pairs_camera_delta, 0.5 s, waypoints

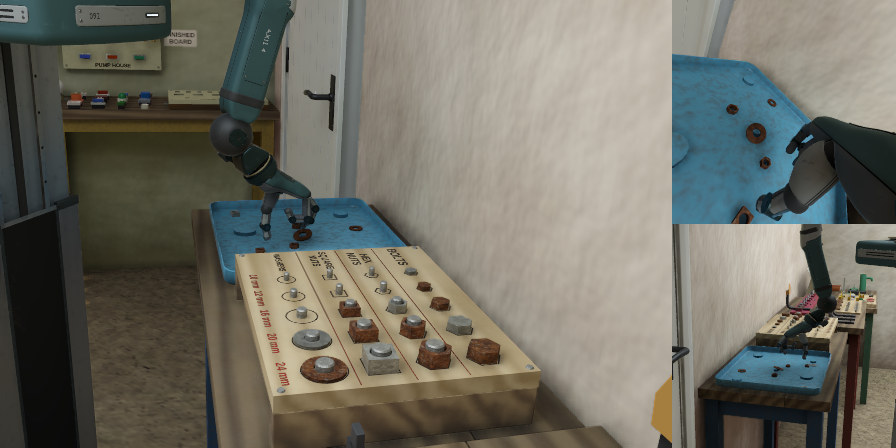R -92 13 1319, -4 92 39, 92 -12 37, 41, tips 15 4 124, 16 78 110, 7 44 74. Base. Camera 486, 5 -95 -32

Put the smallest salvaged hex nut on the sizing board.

position x=+12 y=+15 z=+24 rotation rx=-4.1 ry=-6.8 rz=-2.1 grip=-24 thumb thumb_x=+2 thumb_y=+20 thumb_z=-17 index index_x=+1 index_y=-9 index_z=-2 middle middle_x=+0 middle_y=+0 middle_z=-1 | base forward=+0 left=+0 turn_left=+0.0
